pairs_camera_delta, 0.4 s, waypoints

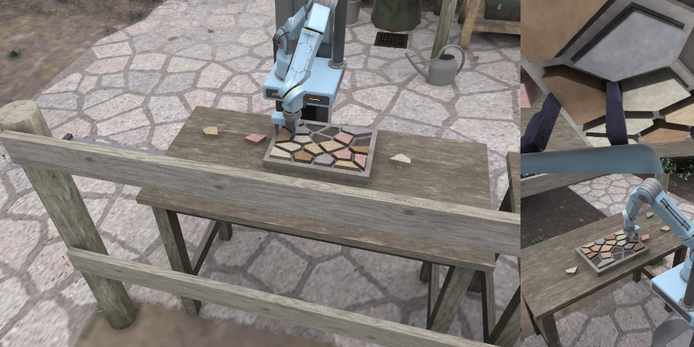R 123 -151 1783, 5 72 69, 96 16 -24, 53. Base. Camera 1184, -6 -72 -69

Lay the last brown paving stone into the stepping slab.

position x=+0 y=+0 z=+0 rotation rx=+0.4 ry=+0.4 rz=+0.2 grip=+15 | base forward=+0 left=+0 turn_left=+0.0
